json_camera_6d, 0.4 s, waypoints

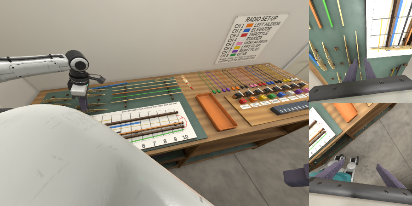R 314 168 164, 0 66 75, 83 42 -37, 128. L -377 20 555, -33 69 64, 26 72 -64, 25. Base. Head 34 49. Camera 503, 0 -66 -75
{"right": {"position": [0.314, 0.168, 0.164], "rotation": [0.563, -0.620, 0.547, 0.827, 0.423, -0.371], "gripper": 0.128}, "left": {"position": [-0.377, 0.020, 0.555], "rotation": [0.905, 0.042, 0.423, 0.265, 0.723, -0.638], "gripper": 0.025}, "base": [0.000, 0.000, 0.000], "head": [0.598, 0.849]}

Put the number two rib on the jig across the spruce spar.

{"right": {"position": [0.314, 0.168, 0.164], "rotation": [0.563, -0.620, 0.547, 0.827, 0.423, -0.371], "gripper": 0.128}, "left": {"position": [-0.380, 0.017, 0.560], "rotation": [0.919, 0.085, 0.386, 0.204, 0.733, -0.649], "gripper": 0.025}, "base": [0.000, 0.000, 0.000], "head": [0.597, 0.849]}
